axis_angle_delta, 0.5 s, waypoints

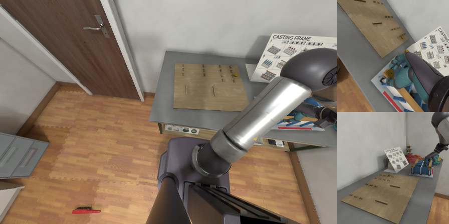R 335 -407 123, -1 -2 -100, 90 43 -1, 34, tips 15 22 125, 24 71 126, 6 71 125, -10 40 66, -21 39 60. Base. Camera 3 160 672, 44 6 -90, 14 -99 0

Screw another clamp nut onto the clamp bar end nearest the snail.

position: -0.1 -0.1 -0.4; rotation: 0.03 0.00 1.00 46.0; gripper: 0.7; thumb: 0.0 1.1 -0.1; index: 0.0 -0.8 0.0; middle: 0.0 -0.7 0.0; ring: 0.0 0.0 -0.1; little: -0.1 0.0 0.0
base: 0.0 0.0 0.0
